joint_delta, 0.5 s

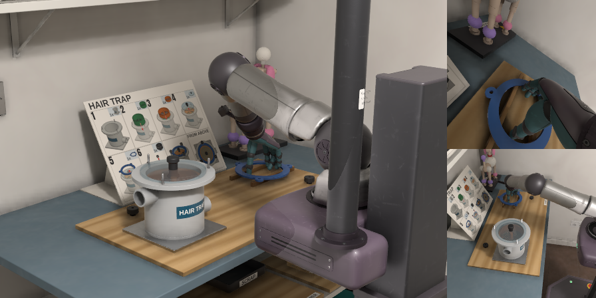R joints 2 75 -49 63 27 34 55, 649 -354 34, 11 4 -99, 10 -99 -3, 83, tips 8 -1 125, 21 103 125, 4 91 125, -12 105 120, -28 95 107. Torso joints 730. Base. Camera -712 1014 685, 71 -64 -29, -67 -74 0

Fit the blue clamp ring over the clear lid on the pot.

R421426476600485502506512t501474492i503514494m500500500r495514495l500500500
